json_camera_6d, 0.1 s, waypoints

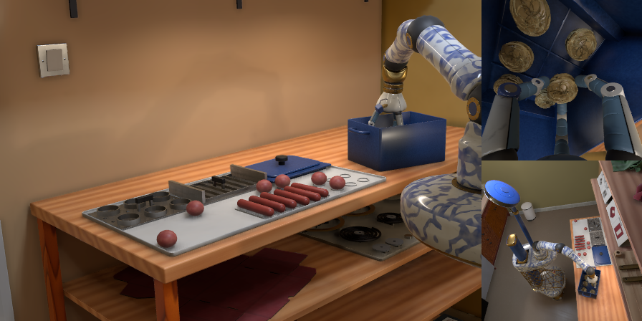R 467 -74 1994, -1 93 37, -40 -34 85, 47, tips 0 -30 146, 28 16 147, -28 16 147. Base. Camera 505, -4 -97 -25
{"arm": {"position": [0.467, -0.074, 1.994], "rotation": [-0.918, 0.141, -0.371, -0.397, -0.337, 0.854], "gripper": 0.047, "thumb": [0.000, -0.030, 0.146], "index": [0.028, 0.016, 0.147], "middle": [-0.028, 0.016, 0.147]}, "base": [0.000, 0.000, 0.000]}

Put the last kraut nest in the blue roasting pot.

{"arm": {"position": [0.468, -0.046, 2.004], "rotation": [-0.918, 0.146, -0.369, -0.397, -0.336, 0.854], "gripper": 0.033, "thumb": [0.000, -0.027, 0.146], "index": [0.023, 0.013, 0.145], "middle": [-0.025, 0.015, 0.147]}, "base": [0.000, 0.000, 0.000]}
